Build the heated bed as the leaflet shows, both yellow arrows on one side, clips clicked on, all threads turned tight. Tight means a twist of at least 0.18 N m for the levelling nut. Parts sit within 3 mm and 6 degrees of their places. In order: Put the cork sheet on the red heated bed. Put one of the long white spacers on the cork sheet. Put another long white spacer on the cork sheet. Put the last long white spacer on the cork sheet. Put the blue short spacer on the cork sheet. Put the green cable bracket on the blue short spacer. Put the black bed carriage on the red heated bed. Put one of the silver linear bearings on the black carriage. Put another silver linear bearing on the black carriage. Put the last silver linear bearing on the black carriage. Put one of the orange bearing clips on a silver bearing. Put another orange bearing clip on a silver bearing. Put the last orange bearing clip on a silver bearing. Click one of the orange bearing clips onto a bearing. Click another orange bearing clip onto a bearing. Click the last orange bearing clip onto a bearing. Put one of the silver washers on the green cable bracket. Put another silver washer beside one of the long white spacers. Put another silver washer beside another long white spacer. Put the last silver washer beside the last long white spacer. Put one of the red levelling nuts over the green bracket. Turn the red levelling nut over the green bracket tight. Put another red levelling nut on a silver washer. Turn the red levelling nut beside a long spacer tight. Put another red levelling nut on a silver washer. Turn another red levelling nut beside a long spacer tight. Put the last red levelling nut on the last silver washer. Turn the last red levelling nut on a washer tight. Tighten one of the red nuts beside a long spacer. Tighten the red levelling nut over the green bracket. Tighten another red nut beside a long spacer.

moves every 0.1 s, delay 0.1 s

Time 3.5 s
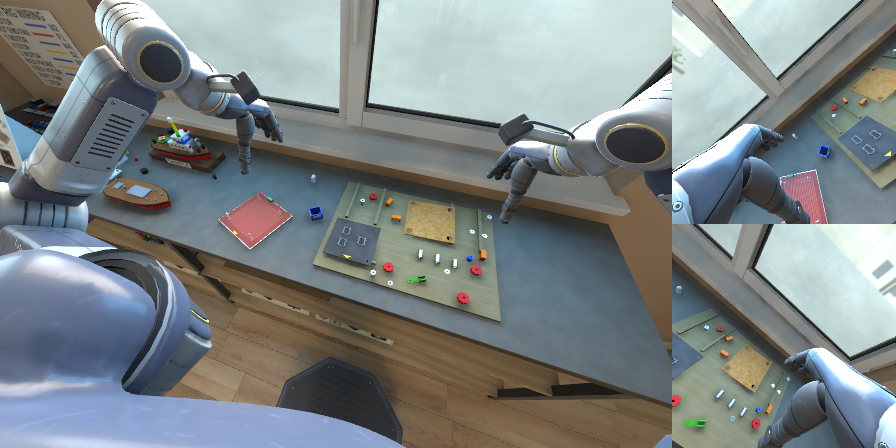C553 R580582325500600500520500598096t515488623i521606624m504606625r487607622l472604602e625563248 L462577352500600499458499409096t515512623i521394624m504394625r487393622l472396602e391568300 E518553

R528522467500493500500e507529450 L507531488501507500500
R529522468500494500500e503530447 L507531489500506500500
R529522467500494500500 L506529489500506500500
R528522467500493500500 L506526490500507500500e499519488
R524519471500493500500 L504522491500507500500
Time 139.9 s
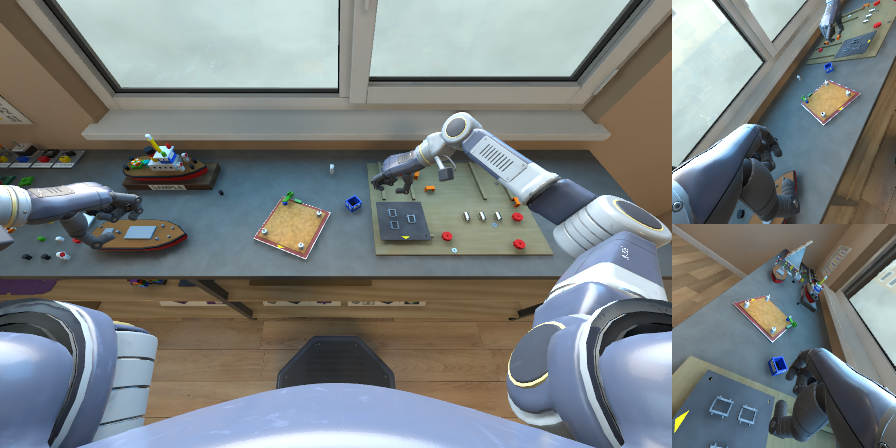C558 R542632361497600497401497516018t517524606i517571608m506544574r490540566l479539560e605578293 L395599310501600500452500412021t517478607i517428608m506457574r490460566l479461560e383591226 E500557

R529500484499495500500t500504499i501495498m500500499r500500499l500500499e511500488
R528503485499495500500t500501500i499500500m499500500r499500500l500499500
R527508486499494499500t500499500i500501500m500500501
R522514489499494500500m500500501r500500501
R515519492499495500500i500501500
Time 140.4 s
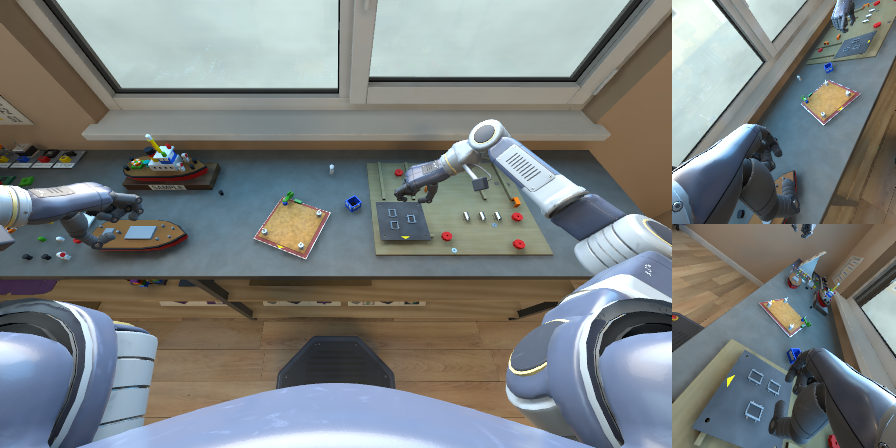C558 R556635354497600496400498506017t517525606i517570608m506544574r490540566l479539560e610579287 L395599310500600500452500412021t517478607i517428608m506457574r490460566l479461560e383591226 E500557

R508521495499495499500
R503519498499496499500
R500515499499498500500l500501500e495503505
R500511499500499500500
R500506499
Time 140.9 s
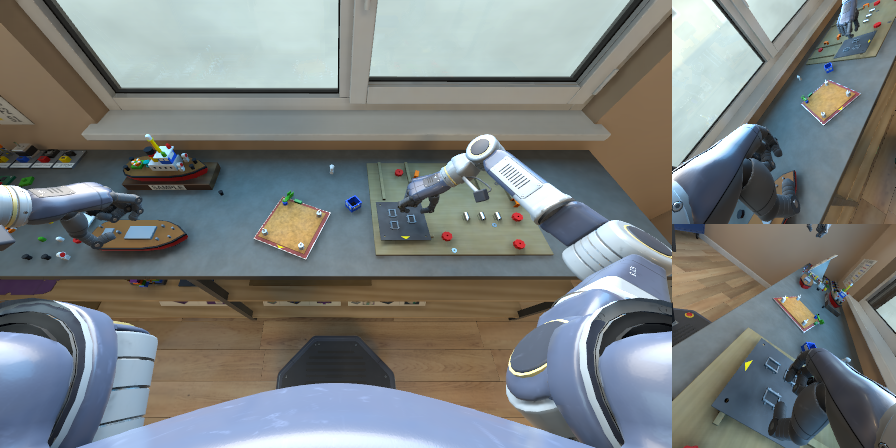C558 R559645352498600494400498500018t517524606i517570608m506544575r490540566l479539560e608583287 L395599310500600500452500412021t517478607i517428608m506457574r490460566l479461560e383591226 E500557

hold
hold
hold
R502509499
R503518499499500500500
R502519499
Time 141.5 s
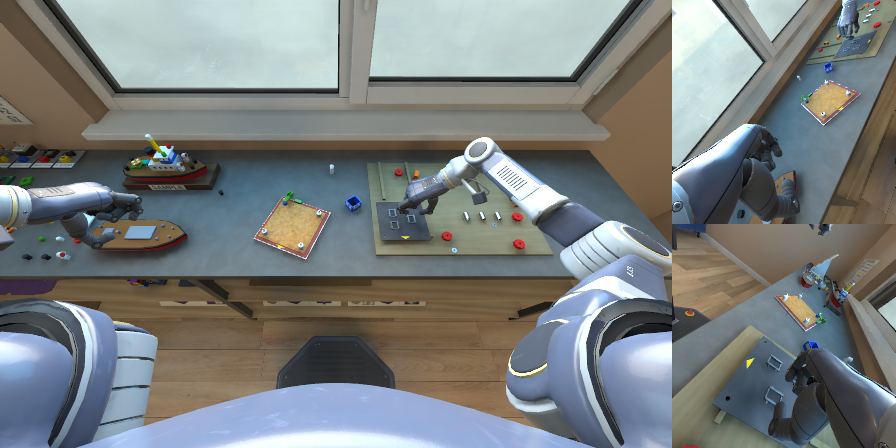C558 R559649352498600494400498500018t517524606i517570608m506544575r490540566l479539560e607585288 L395599310500600500452500412021t517478607i517428608m506457574r490460566l479461560e383591226 E500557

R501514499
R500507499
hold
hold
Rt500505500i500495500
